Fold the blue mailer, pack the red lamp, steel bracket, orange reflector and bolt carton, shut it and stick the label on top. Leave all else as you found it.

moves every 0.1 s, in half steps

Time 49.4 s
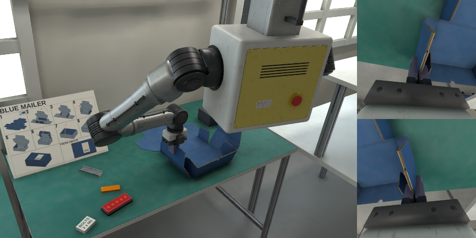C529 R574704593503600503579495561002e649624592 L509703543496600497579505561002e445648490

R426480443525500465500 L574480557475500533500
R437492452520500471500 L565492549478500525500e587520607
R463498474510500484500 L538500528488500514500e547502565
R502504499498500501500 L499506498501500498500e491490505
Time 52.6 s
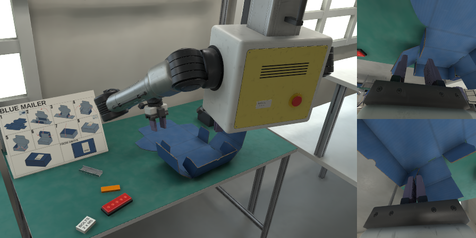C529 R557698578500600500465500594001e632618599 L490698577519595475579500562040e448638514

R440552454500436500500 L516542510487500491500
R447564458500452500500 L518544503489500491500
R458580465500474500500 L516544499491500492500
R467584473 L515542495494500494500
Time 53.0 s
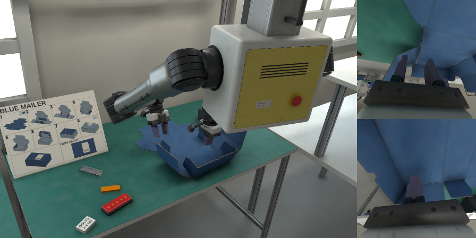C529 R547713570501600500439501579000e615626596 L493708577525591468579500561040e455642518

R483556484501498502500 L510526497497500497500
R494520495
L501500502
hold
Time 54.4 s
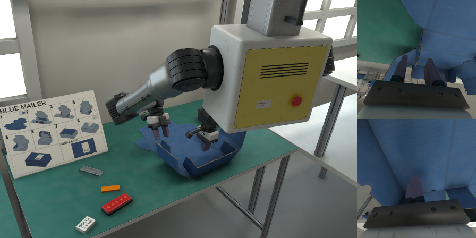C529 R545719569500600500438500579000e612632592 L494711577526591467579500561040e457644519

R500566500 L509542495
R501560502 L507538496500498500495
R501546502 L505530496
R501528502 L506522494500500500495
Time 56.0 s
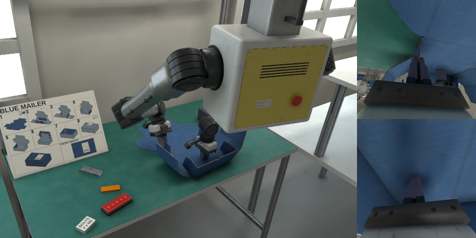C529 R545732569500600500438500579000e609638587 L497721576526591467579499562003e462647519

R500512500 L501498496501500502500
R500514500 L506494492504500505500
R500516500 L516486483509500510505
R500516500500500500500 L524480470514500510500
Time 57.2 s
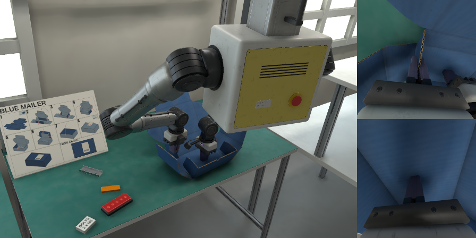C529 R545732569500600499438501579000e609638587 L509717560496600505577500563003e454651503

L532544461516504512500
L525544472513504509500
L516530483
L508518491
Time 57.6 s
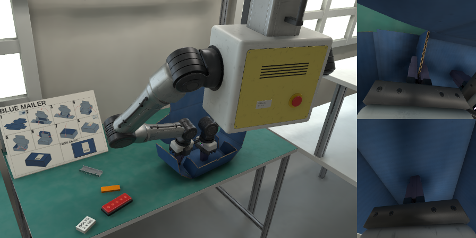C529 R545732569500600500438501579000e609638588 L513724554487598516578500563003e457655499

hold
L504508499498502499500
hold
R501510502501500502513
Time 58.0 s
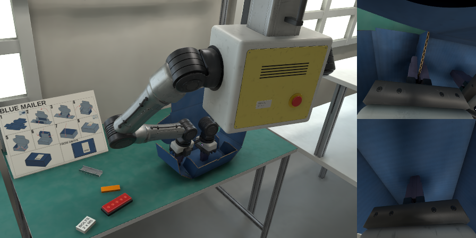C529 R545732569500600500438501579000e609638588 L514724554487598516578500563002e457655499

R505478503
R509440503500500500532
R514414506e526448536
R522410510500500500540
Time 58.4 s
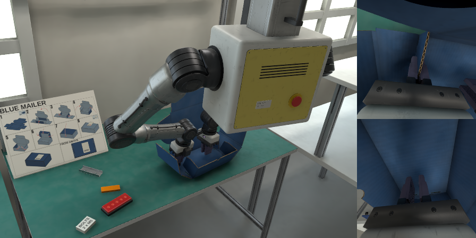C529 R547720570500600500438500579018e613632592 L514724554488598516578500562002e457656499

R536420516500500500540
R549430523500500500540
R558448532500500500540
R565468543499500498540
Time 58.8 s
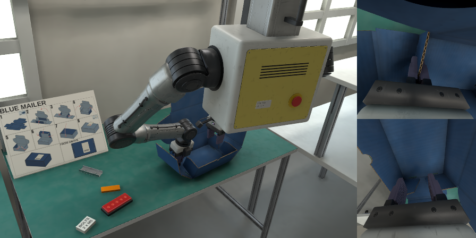C529 R558706576499600500438500579054e624622598 L514724554488598516578500562002e457655499

R572488549499500498540
R570498550500500500534e564468503
R545502532
R517500514
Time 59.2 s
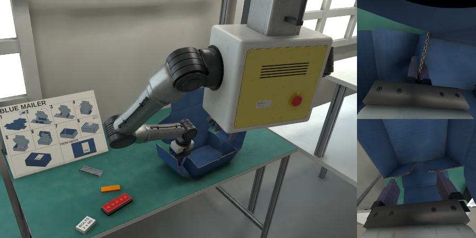C529 R569705584499600500438500579090e637616599 L514724554487598516578500563002e457655499

hold
hold
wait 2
R496514501
R493526504500498500500
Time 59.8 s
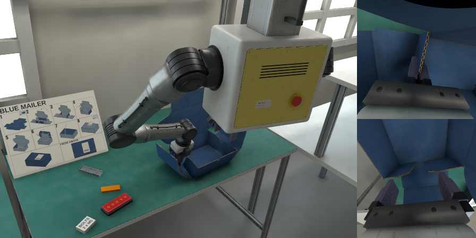C529 R569706584500600500438500579093e636616599 L514724554488598516578500562002e457655499

R490528509
R490520514
R488514516
R490514516
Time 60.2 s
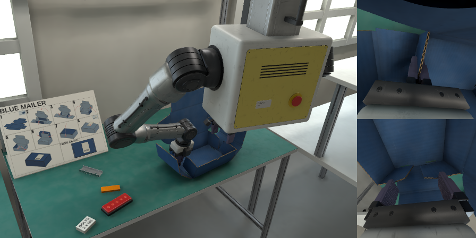C529 R566711587500600500438500578093e633619598 L514724554488598516578500562002e457655499

R495512510
hold
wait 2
L504508499499502498515
hold
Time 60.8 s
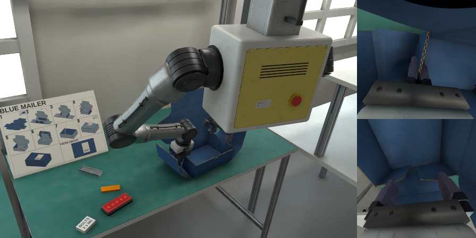C529 R565712588500600499438500578092e632619598 L514724554488598516578500562002e457655499

hold
L504506499498502499500
hold
hold
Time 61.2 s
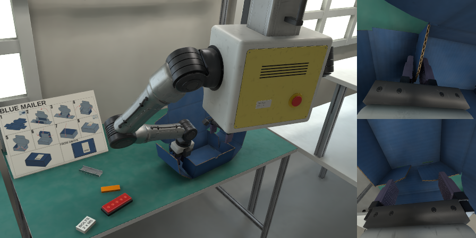C529 R565711589499600500438500578093e632619598 L514724554488598515579500562017e458656499

L499476498500500500505e490490507
L499434498e478478511
L496404495499500498507e466470506
L490400486495500491500e460466498
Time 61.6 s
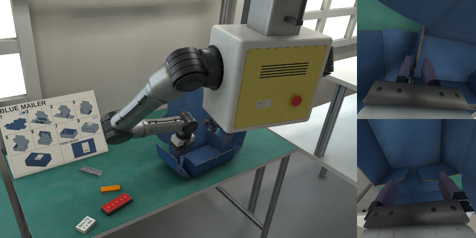C529 R565711589499600500438500578093e632619598 L514712554489598515579499562030e453652500

L477412472493500483509e445460477
L461426455492500473500
L447448443496500466510
L435476438505500463500
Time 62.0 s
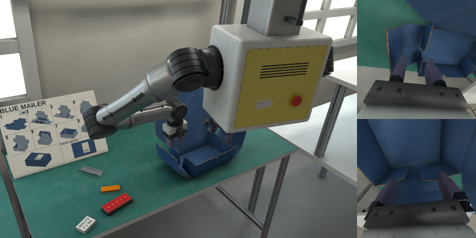C529 R565711589499600500438499578093e632619598 L506696546507599511578488562047e440642490

L430498436517502461510
L426512435526502461500
L432526441529500460505
L447544456531500459500
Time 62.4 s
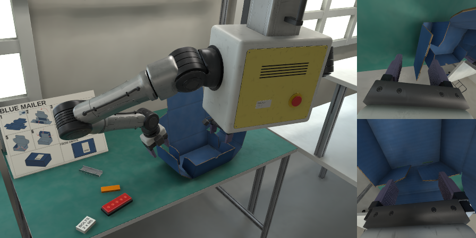C529 R565711588499600500438499578093e632619598 L491698533534590526570457556062e427625463

L467548473529500464500
L487538491522498477500
L503528503514498485500
L512526507509500487500e502510520
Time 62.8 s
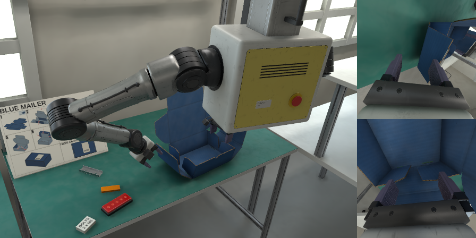C529 R565711588499600500438499578093e632619598 L488707530550576541560435548062e426622458

L512526507509500487500e498506534
L509528508509500489500e502510527
L508528506510500491500e515530495
L507520502506500492500e522536475
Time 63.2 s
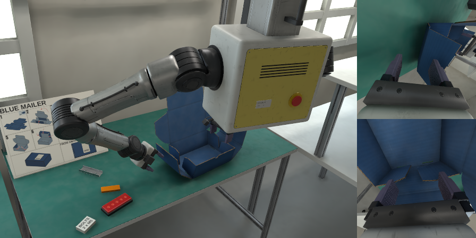C529 R565711589499600500438499578093e632619598 L490712532556569546554428543062e427626462

L503510497503500495500e513522481
hold
hold
hold
hold
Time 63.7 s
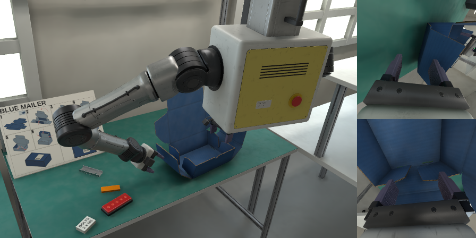C529 R565711589499600500438499578093e632619598 L490713532558567546552426542062e429628459

hold
L501500498
hold
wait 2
L516494512501500498503
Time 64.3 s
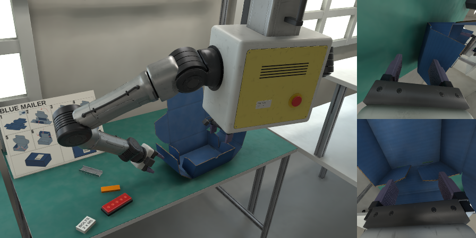C529 R565711589499600500438499578093e632619598 L490713532558567546552426542062e429628459

L532488524503500497506
L543492533
L543502533501500498509
L546508534
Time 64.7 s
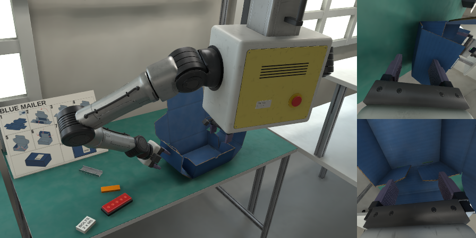C529 R565711588499600500438499578093e632619598 L498712538559565548551424541062e431632464

L543512533501500498508
L541514531
R503506497499500498493 L538512528
L537504526499500502495
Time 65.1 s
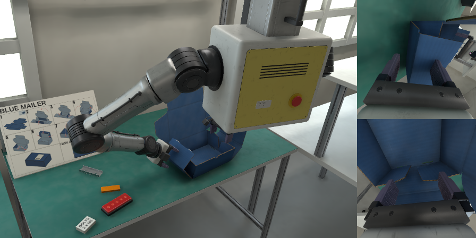C529 R565711588499600500438499578093e632619598 L506714545560564548550423540070e436641468

R503508495499500498492 L537498526495500506494
L534496523491500511500
R503510495500500500492 L529496520486500517500
R501510496 L524498518480500525500
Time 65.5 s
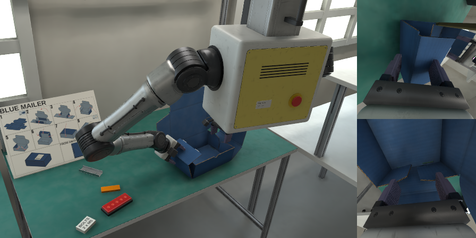C529 R565712588499600501438499578079e632620598 L513713550555571544555430544064e443649469

R502510493498500499492 L522502516477500528500
R502512493 L519504515476500530500
R501510496500500500492 L516506512476500530497e527520553
R501512496 L514506510476500530500
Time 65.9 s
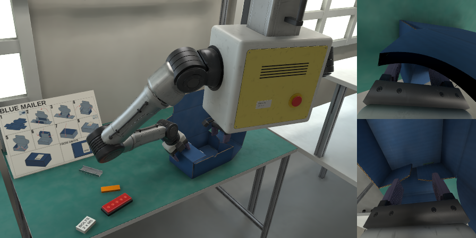C529 R564713588500600500438499578063e631620598 L517714554538587530568451555064e450654478

R501510496 L511510509476500530494
L508514506476500530500
L504516501474500531492
L501518498474502531496
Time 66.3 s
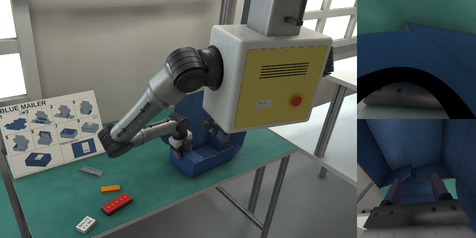C529 R564713588499600501438499578063e631621598 L519716555517598514576478561056e456658489

R503510495 L499520496476502530494
L496520495476500530500
L494522494476500530493
L491524490476500530500
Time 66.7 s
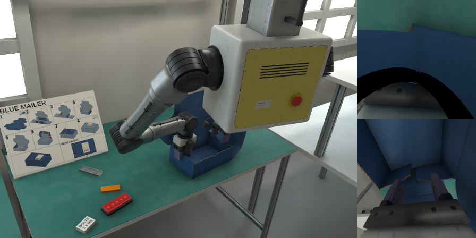C529 R564713588499600501438499578063e631621598 L518720554495600496578507562044e464660499

R503510495 L491524490476500530492
L488522489478500525500e527500534
R503510497498500499497 L490524488485500519493
L487524485490500514500
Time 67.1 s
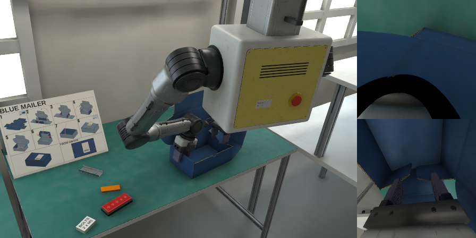C529 R564713588499600501438499578063e631621598 L515723552477595482575530560037e469660505

L485526484494500508500
L487530485
L489532485497500503492
L492524488
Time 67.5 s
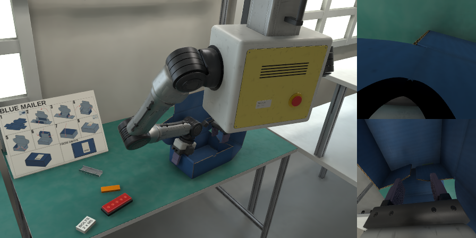C529 R564713588499600501438499578060e631621598 L513726551473594480573533559029e470660505

L497516490498500501492
hold
hold
hold
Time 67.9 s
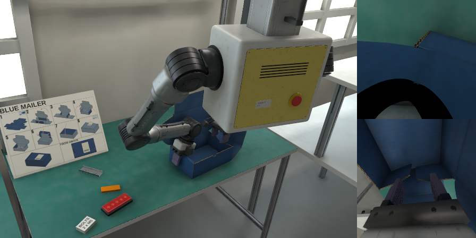C529 R564713588499600501438499578060e631621598 L513727551474594480573533559026e469660505

L495516491497500503490
L495518491497500503505
hold
hold
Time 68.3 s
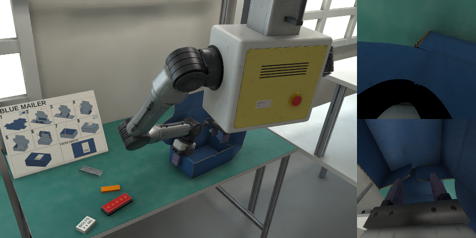C529 R564713588499600501438499578060e631621598 L513727551474595480574532559026e469660504

L495518491497500503500
hold
hold
L495516491499500502503
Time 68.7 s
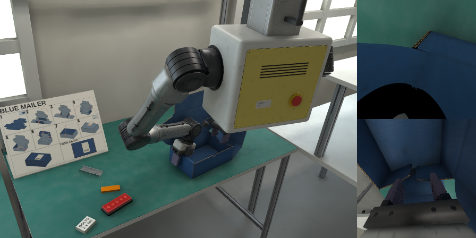C529 R564713588499600500438499578060e631621598 L513727551474594479573534559035e470661505

L495520491
L495522491
L495522491
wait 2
L498508494
L503498495
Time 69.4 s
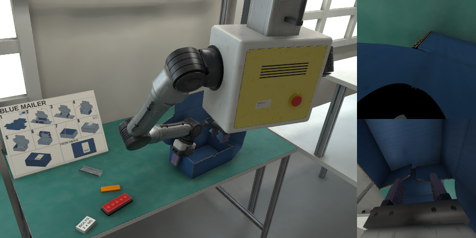C529 R564713588499600500438499578059e631621598 L513727551473594479573535559035e470661505

L503496497
L501498498
hold
hold
hold
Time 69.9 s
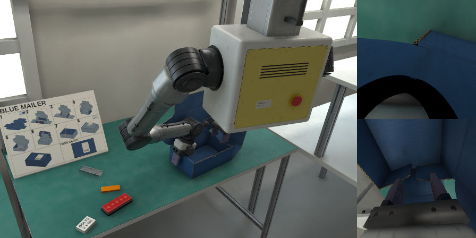C529 R564713588499600500438499578060e631621598 L513726551473594479573535559035e470661505

L497508497500500500496
L496514495500500500465
L496512493
hold
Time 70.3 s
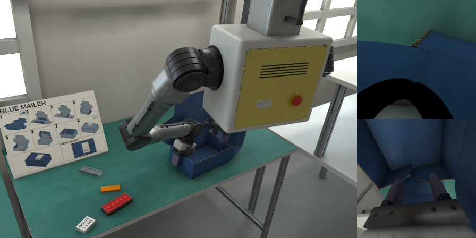C529 R564713588499600500438499578060e631621598 L513727551473594479573534559032e470661505

hold
hold
hold
hold
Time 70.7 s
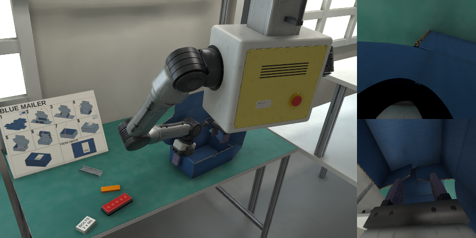C529 R564713588499600500438499578060e631621598 L513727551475595480574532559026e469661504

hold
L494516494
L493518492495500506510
L493518492495500506505
hold
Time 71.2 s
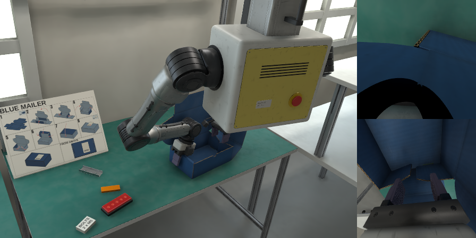C529 R564713588499600500438499578060e631621598 L513727551476595481574531560025e469661504

hold
L494518494497500503503
L493520492
L493522492
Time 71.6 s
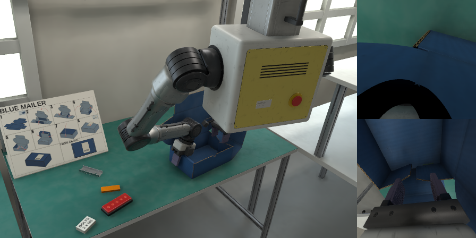C529 R564713588499600500438499578060e631621598 L513727551475595480574532559031e470661504

L491524490
hold
L493522492
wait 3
L496510495
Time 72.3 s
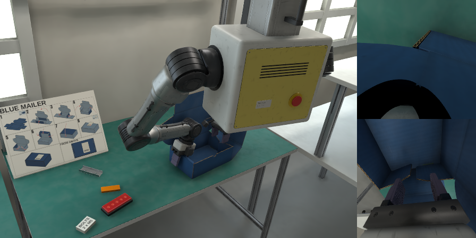C529 R564713588499600500438499578060e631621598 L513727551474594479574533559035e470661504

L501498498
L501496498
hold
hold
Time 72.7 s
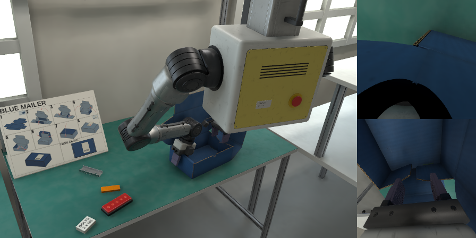C529 R564713588499600500438499578060e631621598 L513726551474594479573534559035e470661504

hold
L499508496500500500496
L496514495500500500465
L496514495
hold
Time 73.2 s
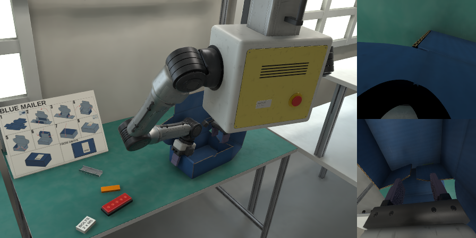C529 R564713588499600500438499578060e631621598 L513727551474594479574533559035e470661504

hold
L494510494499500502500
hold
hold
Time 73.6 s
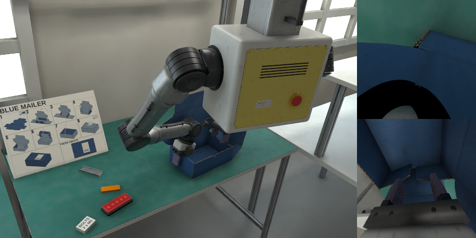C529 R564713588499600500438499578060e631621598 L513727551475595480574532559025e469661504

hold
hold
hold
L493514492
L493518492495500506510
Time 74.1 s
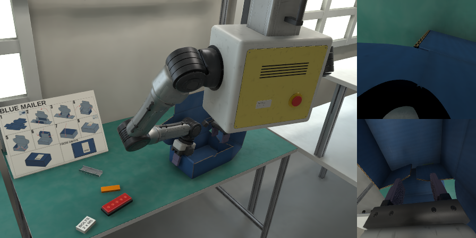C529 R564713588499600500438499578060e631621598 L513727551476595481574531560025e469661503

L493518492495500506505
hold
hold
L493518492
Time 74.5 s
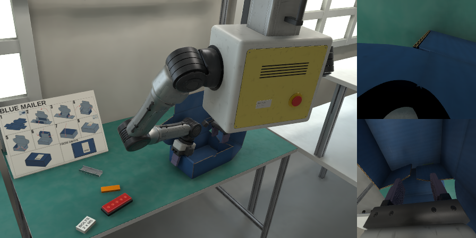C529 R564713588499600500438499578060e631621598 L513727551475595480574532559032e469661504

hold
L493518492497500503503
L493520492
L493524492
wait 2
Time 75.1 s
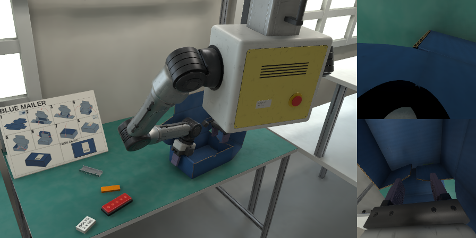C529 R564713588499600500438499578060e631621598 L513727551474595480574533559034e470661504

hold
L493524492
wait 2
L496510495e500498506
L501498498
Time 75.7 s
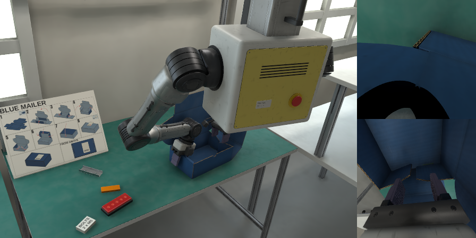C529 R564713588499600500438499578059e631621598 L513727551474594479574534559034e469661504

L501496498
hold
hold
hold
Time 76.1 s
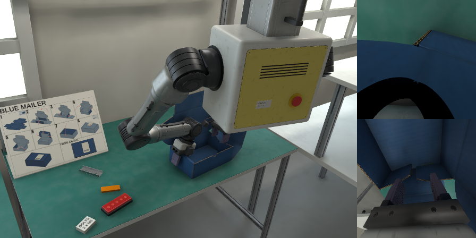C529 R564713588499600500438499578060e631621598 L513726550474594479573534559034e469661505

L499504498500500500496
L497508497500500500466
L497508497
hold
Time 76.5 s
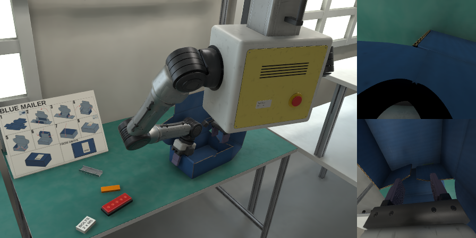C529 R564713588499600500438499578060e631621598 L513727551474594479574534559027e470660505

hold
hold
hold
L494512494495500506500
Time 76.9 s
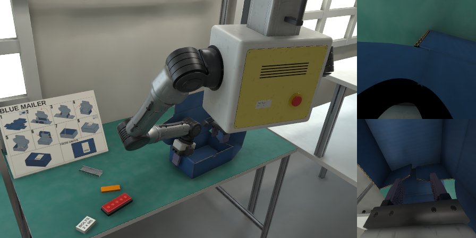C529 R564713588499600500438499578060e631621598 L514727551476595481574531559025e469660504

L491518492
L491522492
L491524490
L489526491
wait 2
L489524491492500509510
L489524491492500509508
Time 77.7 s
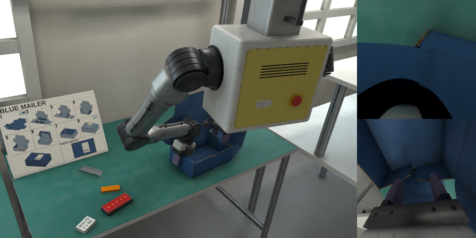C529 R564713588499600500438499578060e631621598 L514727551477595481575530560024e468660504

L488524489
L486522488
hold
L488522489
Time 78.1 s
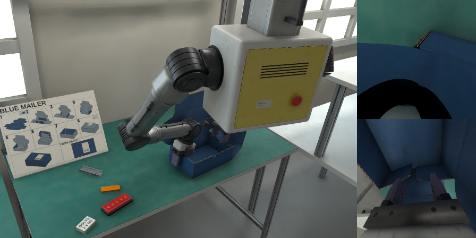C529 R564713588499600500438499578059e631621598 L513727550474594480574533559032e469661504

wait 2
L491514490
L491508492
L491508492499500502500
L491508490
L489512491
L488516489
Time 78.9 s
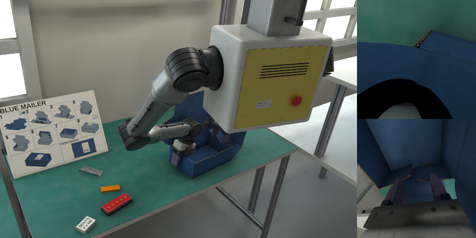C529 R564713588499600500438499578059e631621598 L513727550474594479574533559033e469661504

L488518489
L486522488
hold
hold
L486522488499500502494
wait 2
